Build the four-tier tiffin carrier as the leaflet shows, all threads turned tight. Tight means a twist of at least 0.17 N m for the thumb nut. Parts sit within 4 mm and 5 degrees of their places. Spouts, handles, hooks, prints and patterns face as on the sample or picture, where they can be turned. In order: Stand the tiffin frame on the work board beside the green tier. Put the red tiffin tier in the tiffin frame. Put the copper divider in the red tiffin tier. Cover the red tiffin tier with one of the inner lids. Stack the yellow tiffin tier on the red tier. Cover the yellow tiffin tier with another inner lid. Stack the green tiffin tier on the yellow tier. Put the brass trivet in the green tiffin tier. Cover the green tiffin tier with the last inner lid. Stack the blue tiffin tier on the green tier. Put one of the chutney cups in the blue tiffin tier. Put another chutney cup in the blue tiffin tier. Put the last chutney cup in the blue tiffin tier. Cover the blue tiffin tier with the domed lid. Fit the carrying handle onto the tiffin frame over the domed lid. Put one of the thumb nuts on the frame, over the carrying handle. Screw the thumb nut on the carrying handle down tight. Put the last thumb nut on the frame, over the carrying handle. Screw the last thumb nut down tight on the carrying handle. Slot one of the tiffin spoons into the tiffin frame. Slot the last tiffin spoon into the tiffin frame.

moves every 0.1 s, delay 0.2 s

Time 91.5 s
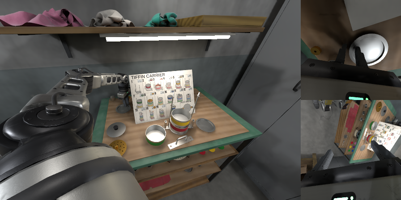C535 R577522210475585546434450556110e591527133 L457619402500600500470500405026e434540338 E549535

hold
L500499500
L499492499
L497484497
L489482488499498499500
L481484477497497498500
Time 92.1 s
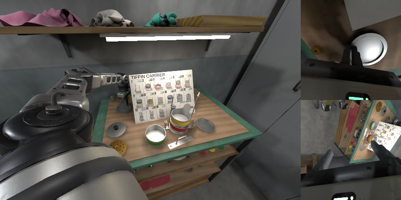C535 R577522210474585546434450556110e591527133 L456617402500600500470500405007e434539338 E549535

L474486466496497497500
L473485459495496496500
L485481455494495496500e465487469
L501478454494496496500e471492470
L518477458495497495500
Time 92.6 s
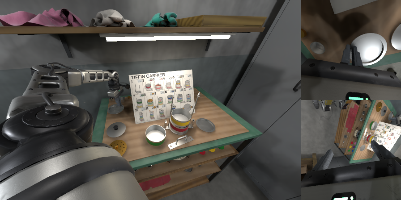C535 R577522210474585546434450556110e591527133 L446608388504600496475497403007e417532327 E549535

L531476463496497495500
L539477467497497497500
L542478470497497497500
L544479473498497498500
L545480475499497499500
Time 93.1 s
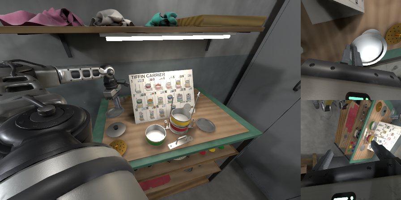C535 R577522210475585546434450556110e591526133 L456595366512599489481492402007e407527316 E549535

L546481476499497499500
L546481477499497500500
L545481477499497500500
L546481477500497500500
L546481478500497500500
